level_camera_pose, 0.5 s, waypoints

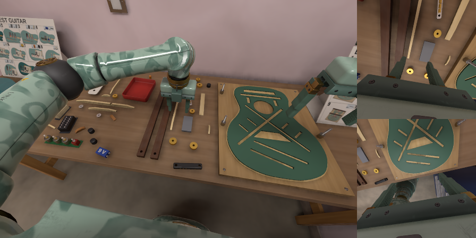R 317 241 199, 0 100 0, 98 0 -17, 110. L -1 395 361, 0 100 0, 99 1 -15, 53. Base. Head 10 52. Camera 1361, 0 79 62, 100 0 0
R579560300500600500598500483110 L500599340500600500599501485053 B500500500 E500500

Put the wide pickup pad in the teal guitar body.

L499599340500600500599500484053 B498467499
